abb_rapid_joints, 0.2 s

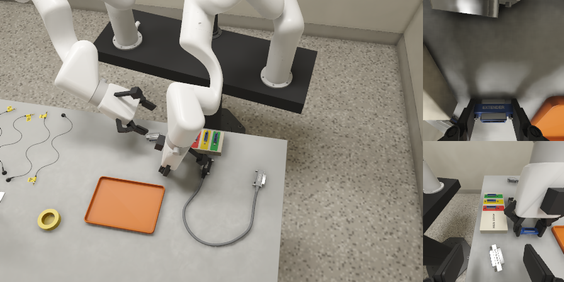R joints -39 38 67 120 33 36 -106, 511 -4 101, -13 80 -59, 99 16 0, 88. L joints 66 44 -58 104 67 61 77, 597 91 27, 5 -34 -94, 99 15 0, 54. Camera 1044 397 987, -50 -17 -85, -32 95 0
T_ROB_R: MoveAbsJ [-38.6,38.0,66.5,119.6,32.6,36.3,-105.8], vmax, fine, tool0;
T_ROB_R: g_MoveTo 87.8;
T_ROB_L: MoveAbsJ [66.4,43.8,-58.3,104.3,66.9,60.8,76.5], vmax, fine, tool0;
T_ROB_L: g_MoveTo 53.8;

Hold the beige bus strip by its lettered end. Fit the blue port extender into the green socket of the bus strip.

T_ROB_R: MoveAbsJ [-37.0,38.7,66.1,119.5,32.6,35.0,-105.6], vmax, fine, tool0;
T_ROB_L: MoveAbsJ [67.5,42.0,-59.5,105.5,65.7,61.0,76.8], vmax, fine, tool0;
T_ROB_L: g_MoveTo 44.1;
